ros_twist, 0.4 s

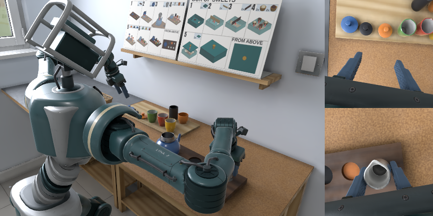R 382 -424 62, 32 1 -95, 3 -100 0, 46. L 429 226 176, 37 -8 -93, -18 -98 1, 68. Base. Camera -341 -761 631, 67 62 -40, 68 -73 1

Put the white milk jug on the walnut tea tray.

right_twist: {linear: {x: 0.001, y: -0.002, z: -0.008}, angular: {x: 0.00, y: 0.00, z: 0.00}}
right_gripper: {position: 0.036}
left_twist: {linear: {x: 0.000, y: 0.000, z: 0.000}, angular: {x: 0.00, y: 0.00, z: 0.00}}
left_gripper: {position: 0.068}
cmd_vel: {linear: {x: 0.000, y: 0.000}, angular: {z: 0.000}}
